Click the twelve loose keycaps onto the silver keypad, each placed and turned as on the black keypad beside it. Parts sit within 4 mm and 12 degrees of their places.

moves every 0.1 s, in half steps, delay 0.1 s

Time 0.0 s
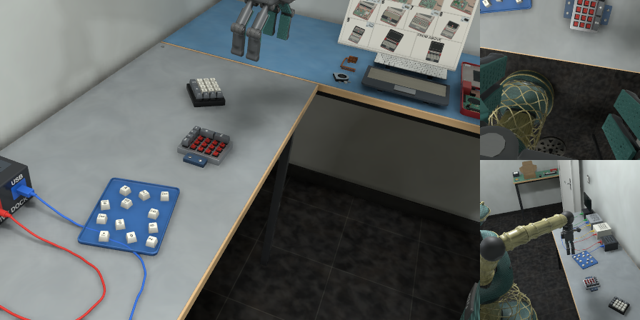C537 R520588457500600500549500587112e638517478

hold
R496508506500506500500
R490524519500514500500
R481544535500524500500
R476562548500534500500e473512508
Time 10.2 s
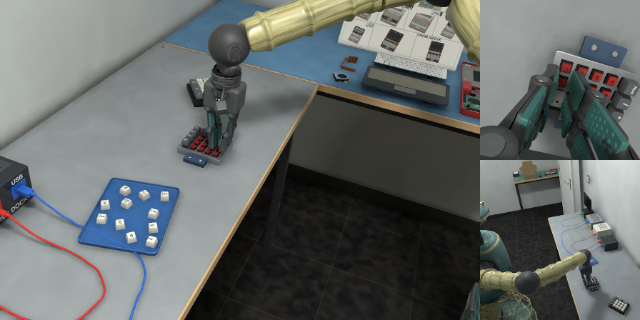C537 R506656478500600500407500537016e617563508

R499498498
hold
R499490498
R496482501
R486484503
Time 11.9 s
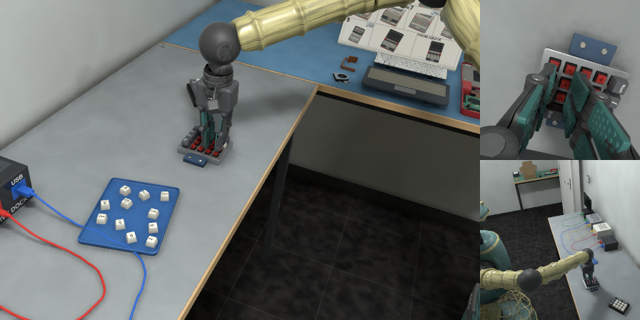C537 R502656479502600501407502537020e613563506

R473466470500514504500e482488486
R452488452501522502500e453486471
R435496437500528500500e432484457
R427498427500532500500e421486449
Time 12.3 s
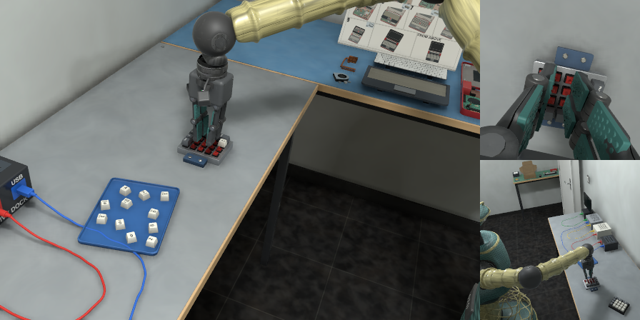C537 R497650474500600500411500546020e609560503

R422500421500536500500e416490442
R420502419500538500500e414492437
R421506421501538502500e417496433
R421508421501538502500e420502432
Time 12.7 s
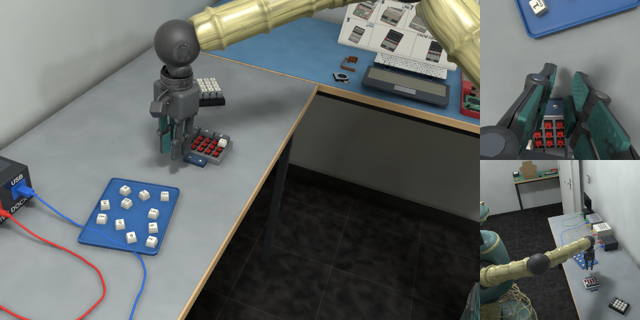C537 R480650457501600500426501568020e590558490

R421508421500538500500e421506428
R421510421500538500500e422510425
R423512422501536502500e426514425
R430512430501532502500e437516430
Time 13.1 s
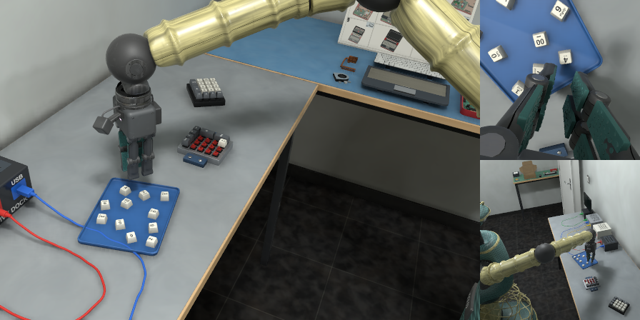C537 R460652438501600500452501588020e568560470

R441512441499528503500e447518439
R456516457499520503500e461516455
R471514475501514502500e474514471
R487506488
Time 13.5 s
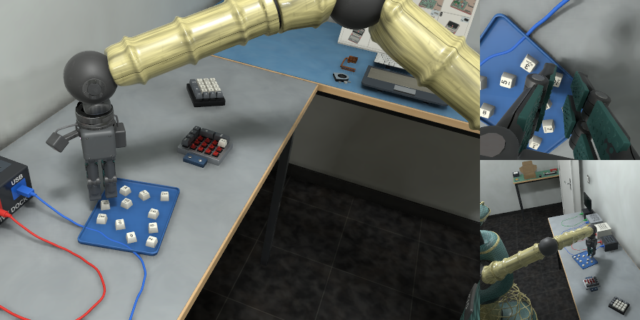C537 R449655427500600500468500595020e559563460

hold
hold
hold
R502514499
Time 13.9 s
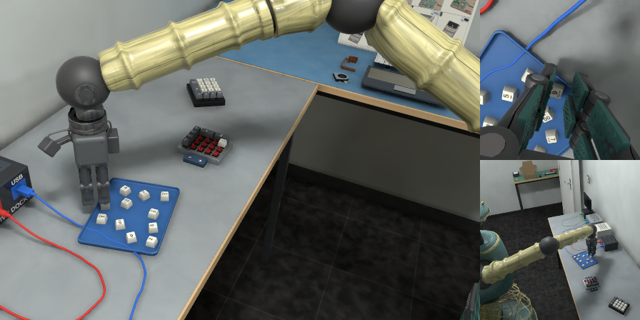C537 R447655425500600500471500596020e558564459

R502526499500498500500
R502526499
R499516498
R501506497
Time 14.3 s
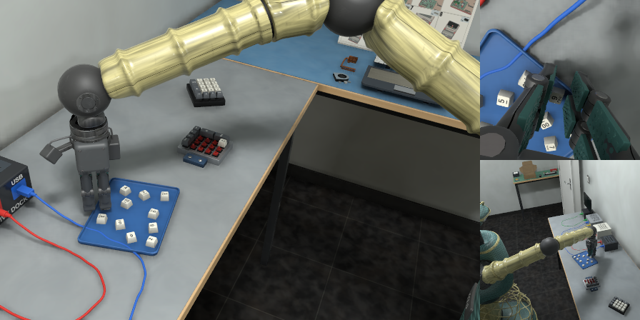C537 R448660425500600500470500595020e557566459

hold
hold
hold
R500500500500500500489
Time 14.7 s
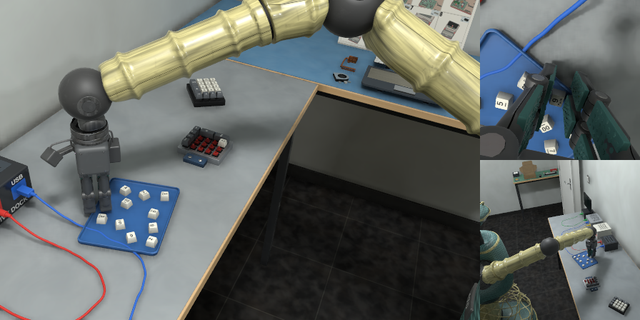C537 R448661425500600500470500595020e557566459

hold
hold
hold
R500496500
R500482500
